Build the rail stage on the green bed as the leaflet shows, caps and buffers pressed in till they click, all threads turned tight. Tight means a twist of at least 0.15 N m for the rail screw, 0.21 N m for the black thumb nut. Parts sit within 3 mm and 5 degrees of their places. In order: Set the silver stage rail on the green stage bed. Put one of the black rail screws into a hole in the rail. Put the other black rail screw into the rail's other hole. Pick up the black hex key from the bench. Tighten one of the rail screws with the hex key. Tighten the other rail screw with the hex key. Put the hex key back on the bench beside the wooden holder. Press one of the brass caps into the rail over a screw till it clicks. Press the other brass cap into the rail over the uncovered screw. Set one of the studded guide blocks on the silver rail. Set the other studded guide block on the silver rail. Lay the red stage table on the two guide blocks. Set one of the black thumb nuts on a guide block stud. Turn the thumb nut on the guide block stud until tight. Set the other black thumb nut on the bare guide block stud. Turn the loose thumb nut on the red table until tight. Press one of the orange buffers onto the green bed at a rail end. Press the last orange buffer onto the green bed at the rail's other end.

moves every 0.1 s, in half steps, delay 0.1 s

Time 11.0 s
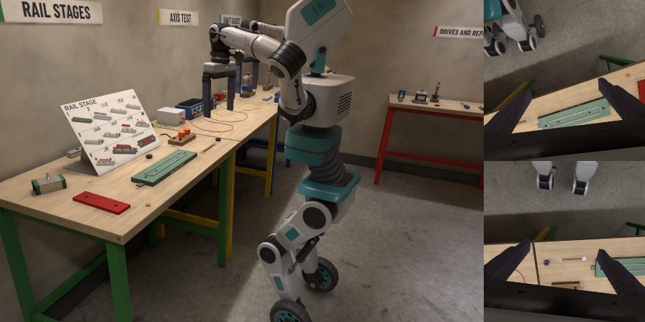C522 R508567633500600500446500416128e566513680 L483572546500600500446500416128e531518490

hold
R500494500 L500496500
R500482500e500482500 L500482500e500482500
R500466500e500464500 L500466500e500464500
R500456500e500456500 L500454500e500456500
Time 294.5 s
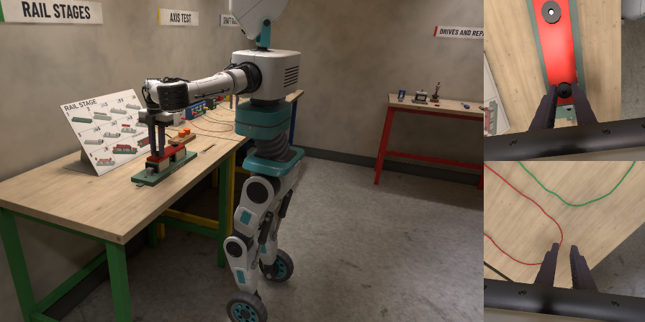C522 R494615743500600500598500522022e569542741 L421622564500600500589500454027e452548496

L500502500500602500500e499494498
L500502500500602500500
L500502500500602500500
L500502500500604500500
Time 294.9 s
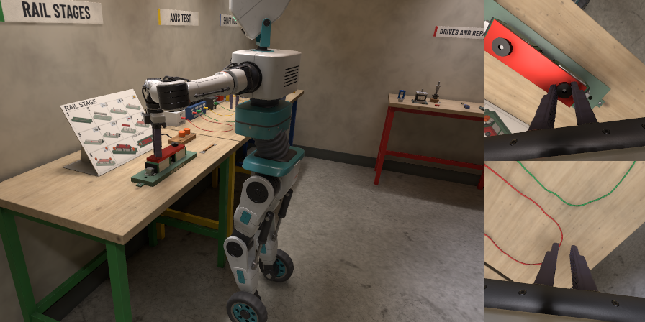C522 R494615743500600500598500522022e569542741 L421622564500600500531500405027e452547496

L500502500500604500500
L500502500500602500500
L500502500500602500500
L500502500500604500500
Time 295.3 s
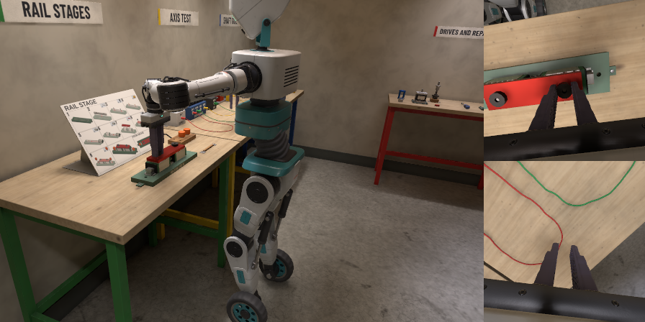C522 R494615743500600500598500522022e569542741 L421622564500600500463500407027e452547495

L500502500500604500500
L500502500500602500500
L500502500500602500500
L500502500500602500500
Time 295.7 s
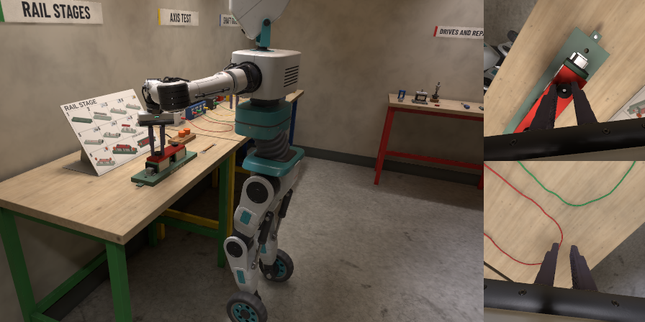C522 R494615743500600500598500522022e569542741 L421622564500600500405500469027e452548495

L500502500500604500500
L500502500500604500500e496494502
L500502500500602500500
L500502500500602500500
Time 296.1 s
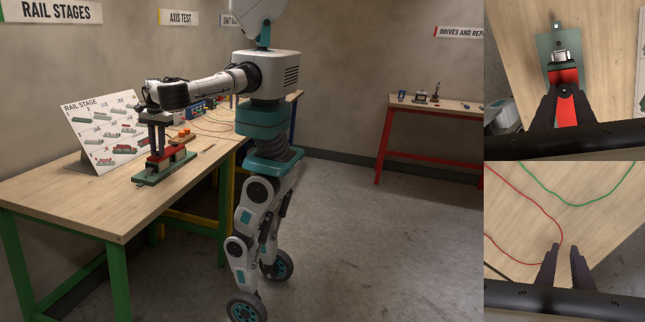C522 R494615743500600500598500522022e569542741 L421622564500600500411500546027e452547495

L500502500500604500500
L500502500500604500500
L500502500500602500500
L500502500500602500500
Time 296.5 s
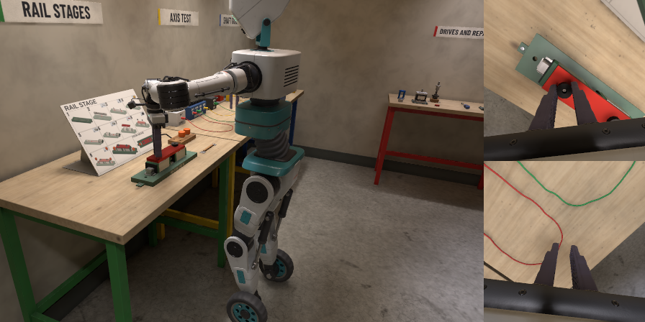C522 R494615743500600500598500522022e569542741 L421622564500600500470500595027e452547495

L500502500500602500500
L500502500500604500500
L500502500500604500500
L500502500500596500500
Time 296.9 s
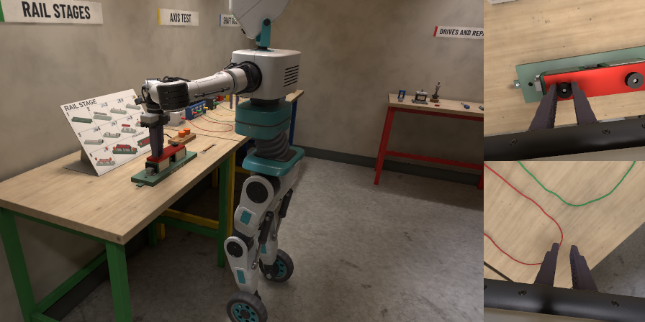C522 R494615743500600500598500522022e569542741 L421622564500600500546500589027e452547496

L500502500500558500500
L500500500500520500500
hold
hold
